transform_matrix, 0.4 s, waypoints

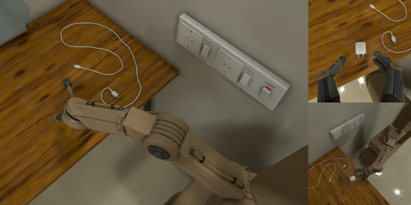R 550 93 108, 51 -20 -84, -37 -93 0, 60, tips 0 -38 122, 10 37 123, -10 37 123. Camera 87 298 932, 33 -40 -85, -72 -69 4
matrix: 0.778 -0.373 0.506 0.550 -0.313 -0.928 -0.203 0.093 0.545 0.000 -0.838 0.108; gripper: 0.060; thumb: 0.000 -0.038 0.122; index: 0.010 0.037 0.123; middle: -0.010 0.037 0.123

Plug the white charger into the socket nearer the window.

matrix: 0.778 -0.372 0.506 0.551 -0.313 -0.928 -0.202 0.092 0.545 -0.001 -0.838 0.079; thumb: 0.000 -0.037 0.122; index: 0.010 0.037 0.124; middle: -0.010 0.037 0.124
